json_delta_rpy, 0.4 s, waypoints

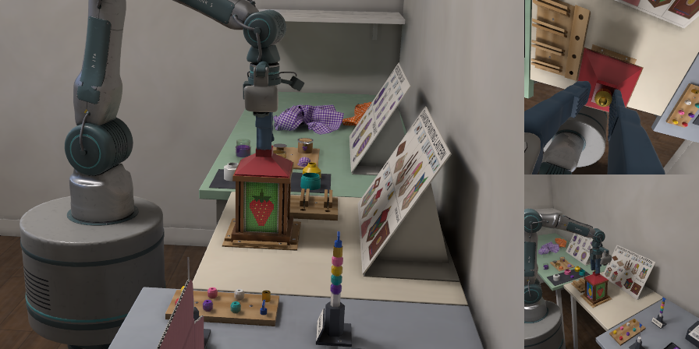R 205 -381 216, 0 -1 -100, -77 -64 0, 35. Base. Camera -904 -1454 637, 68 66 -30, 70 -71 1

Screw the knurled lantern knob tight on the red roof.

{"arm": {"position": {"x": 3.2, "y": -4.3, "z": -0.1}, "rotation": {"roll": 0.0, "pitch": 0.2, "yaw": 23.5}}, "base": {"forward": -0.1, "left": 0.2, "turn_left": 0.0}}
